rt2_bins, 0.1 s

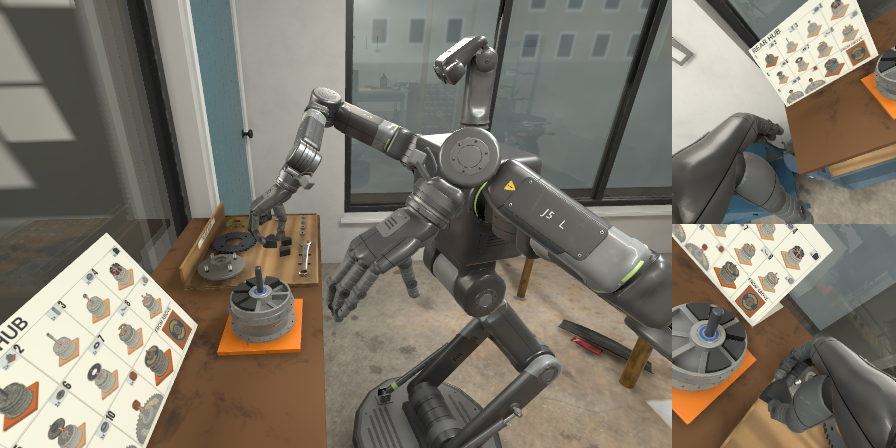R 482 -97 179, -1 -1 -100, 100 9 -1, 24, tips 15 27 124, 24 66 125, 6 65 125, -10 42 56, -22 42 51. L 358 364 301, 0 -1 -100, -100 0 0, 96, tips 15 12 123, 21 -106 124, 4 -106 125, -13 -107 122, -28 -104 102. Base. Camera 511 765 617, -21 -88 -43, -97 23 0

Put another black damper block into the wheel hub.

0 130 141 134 128 128 162 232 128 128 128 128 128 128 128 128 128 128 128 128 128 128 128 128 128 128 128 128 128 0 128 128 128 128 128 128 128 128 128 128 128 128 128 128 128 128 128 128
